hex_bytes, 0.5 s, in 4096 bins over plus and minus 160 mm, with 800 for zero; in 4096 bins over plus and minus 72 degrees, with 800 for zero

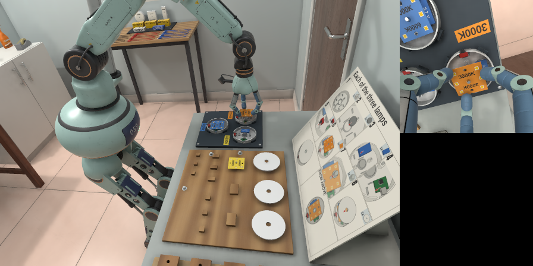R 94 565 836, -1 100 0, 85 1 52, 44, tips 0 -30 146, 27 15 147, -25 15 147. Base. Camera 617, -9 61 79, 99 14 0

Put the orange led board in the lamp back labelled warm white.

80A807848800800800CB1800800800800800800800800800800800800
